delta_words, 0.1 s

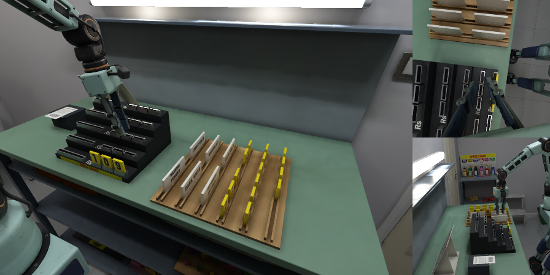R -271 331 588, 16 99 -2, -1 -1 -100, 30. Base. Camera 505, 0 53 85, 100 -1 0

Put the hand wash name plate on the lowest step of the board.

R right 49 up 11 away 6 ccw 10 B500500500
